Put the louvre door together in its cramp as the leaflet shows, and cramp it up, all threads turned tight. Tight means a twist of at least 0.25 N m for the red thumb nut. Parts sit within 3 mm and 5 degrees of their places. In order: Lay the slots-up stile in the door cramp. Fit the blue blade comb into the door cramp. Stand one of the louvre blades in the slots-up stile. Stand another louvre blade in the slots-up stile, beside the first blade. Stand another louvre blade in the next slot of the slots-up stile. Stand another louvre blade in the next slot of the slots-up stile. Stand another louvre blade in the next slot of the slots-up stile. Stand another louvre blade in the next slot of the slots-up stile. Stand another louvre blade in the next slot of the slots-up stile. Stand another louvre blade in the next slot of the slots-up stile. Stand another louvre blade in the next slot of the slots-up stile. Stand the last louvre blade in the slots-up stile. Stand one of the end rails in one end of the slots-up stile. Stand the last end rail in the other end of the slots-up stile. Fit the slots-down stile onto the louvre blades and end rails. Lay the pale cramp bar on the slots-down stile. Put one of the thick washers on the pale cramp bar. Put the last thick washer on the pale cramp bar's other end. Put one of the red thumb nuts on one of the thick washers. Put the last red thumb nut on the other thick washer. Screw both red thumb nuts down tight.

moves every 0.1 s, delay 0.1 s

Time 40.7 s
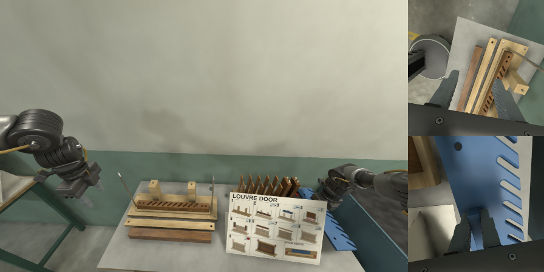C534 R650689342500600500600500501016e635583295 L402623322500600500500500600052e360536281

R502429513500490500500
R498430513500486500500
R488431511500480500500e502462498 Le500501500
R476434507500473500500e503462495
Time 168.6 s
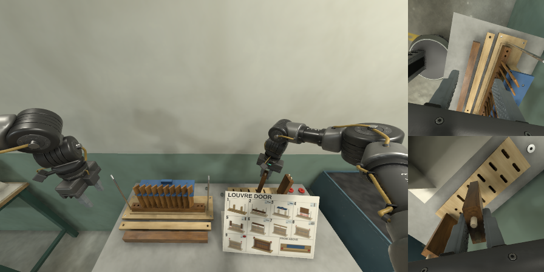C534 R578655369500600501419500558022e608563321 L401622322500600500500500600052e360536281

R428491506500520500500e445492521
R427491508500520500500e441494518
R427493509500520501500e438494515
R428495508500520500500e433498511
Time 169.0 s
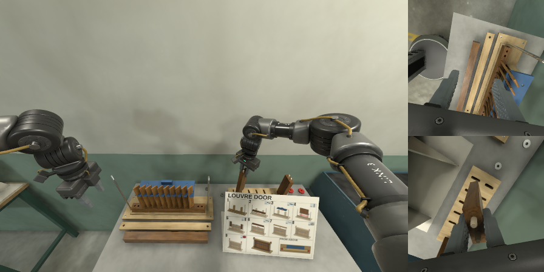C534 R546651372500600500441500581022e582560331 L401623322500600500500500600052e360537281

R427492507501521500500
R427496502500522500500e432502503
R429497492500523500500e437502498
R432498482501524500500e446501495
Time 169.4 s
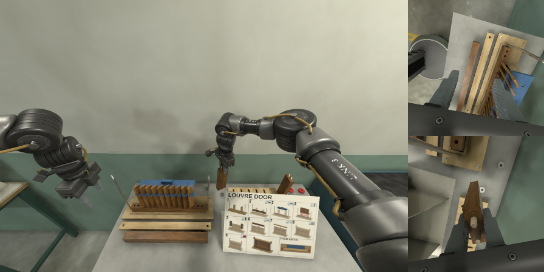C534 R522649374500600500463500593022e562560333 L401623322500600500500500600052e360536281

R444502468501522500500e467501496
R458504459500520501500e484501497
R474505458500515501500e496496499
R486506464500511501500e499497499
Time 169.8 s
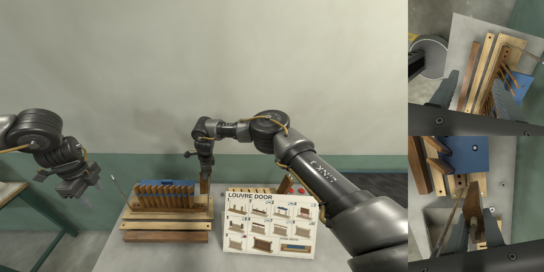C534 R500650365500600501491499600022e548559332 L402622322500600500500500600052e360536281

R494508477500507500500
R498511487
R499507496499501500500
hold
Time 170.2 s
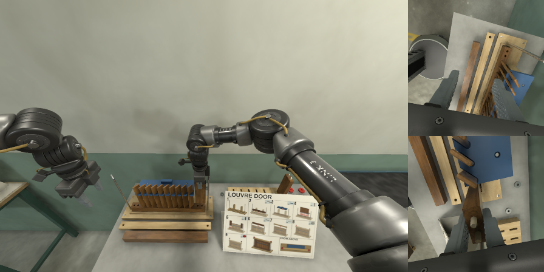C534 R495653355500600501502499600022e547560332 L401622322500600500500500600052e360536281

R500500500
hold
hold
R499506500
